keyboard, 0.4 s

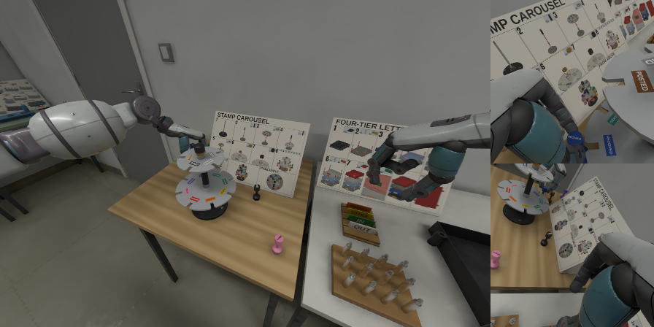R 318 240 264, 0 100 1, -59 -1 80, 23, tips 21 28 154, 23 88 155, 8 54 92. L -183 370 543, 21 94 -27, -79 0 -61, 7, tips 23 -39 152, 25 -76 155, 9 -56 78. Base. Head 22 35. Camera 499, 0 57 82, 100 0 0

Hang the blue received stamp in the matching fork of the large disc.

R> x1 L> d6 f3 s19 j1 x7
